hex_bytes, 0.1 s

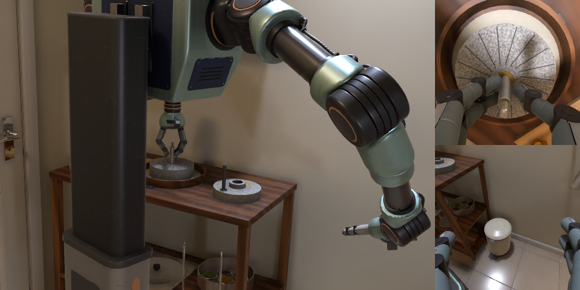R 400 502 1168, 11 47 88, 99 -7 -9, 126, tips 0 -75 146, 12 74 147, -12 74 147. L -140 532 1873, 0 100 0, -96 0 -27, 14, tips 0 16 145, 12 -15 146, -12 -14 147. Base. Camera 1490, 1 26 97, 100 -5 0

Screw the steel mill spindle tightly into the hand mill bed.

80080080080080080000080080080080080080080080080080B7FF7FE7FE7FF555E46800800800800800800800800800800800800
